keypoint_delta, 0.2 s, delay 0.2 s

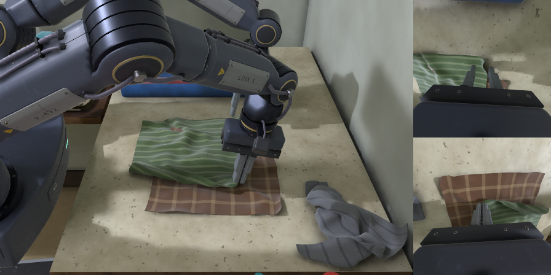R 68 570 651, -20 98 0, -98 -20 -3, 2. L 87 576 900, -19 98 0, 98 19 2, 30. Base. Camera 611, 0 59 81, 100 0 0

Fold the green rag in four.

R500500500504501500495499500 L480455498522499499521508495
